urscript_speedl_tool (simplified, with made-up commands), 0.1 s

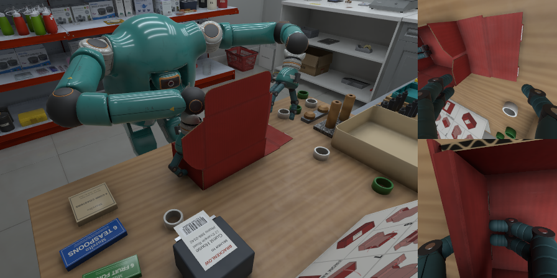R -71 534 576, -11 99 -10, 80 15 58, 5, tips 0 -13 127, 12 10 128, -12 10 129. L 236 438 777, -24 83 -51, 80 46 38, 111, tips 0 65 146, 12 -64 147, -12 -62 147. Base. Camera 1335, -1 58 82, 100 2 0

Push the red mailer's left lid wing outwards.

right: speedl(in_tool([0.000, 0.000, 0.000, 0.00, 0.00, 0.00]), a=5)
right: rq_move(255)
right: set_thumb([0.000, 0.000, 0.000])
right: set_index([0.000, 0.000, 0.000])
right: set_middle([0.000, 0.000, 0.000])
left: speedl(in_tool([-0.024, -0.088, -0.001, 0.00, -0.07, 0.41]), a=5)
left: rq_move(47)
left: set_thumb([0.000, 0.000, 0.000])
left: set_index([0.000, 0.000, 0.000])
left: set_middle([0.000, 0.000, 0.000])
set_base([0.000, 0.000, 0.00])
